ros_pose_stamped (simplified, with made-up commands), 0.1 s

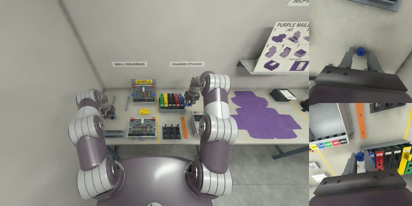R 550 -267 160, 0 -1 -100, 0 100 -1, 24. L 517 362 29, -1 0 -100, 0 100 0, 42. Base. Head 0 52. Camera 20 0 846, 62 0 -78, 0 -100 0
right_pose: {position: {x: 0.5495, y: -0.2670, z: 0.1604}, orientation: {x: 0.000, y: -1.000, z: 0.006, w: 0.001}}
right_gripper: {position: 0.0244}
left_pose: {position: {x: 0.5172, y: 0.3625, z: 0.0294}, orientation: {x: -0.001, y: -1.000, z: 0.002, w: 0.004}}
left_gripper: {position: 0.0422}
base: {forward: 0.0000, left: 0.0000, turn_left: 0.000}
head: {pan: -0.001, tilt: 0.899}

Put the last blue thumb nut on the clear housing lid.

right_pose: {position: {x: 0.5497, y: -0.2670, z: 0.1604}, orientation: {x: 0.000, y: -1.000, z: 0.006, w: 0.001}}
right_gripper: {position: 0.0125}
left_pose: {position: {x: 0.5181, y: 0.3630, z: 0.0173}, orientation: {x: -0.001, y: -1.000, z: 0.002, w: 0.002}}
base: {forward: 0.0002, left: 0.0000, turn_left: 0.000}
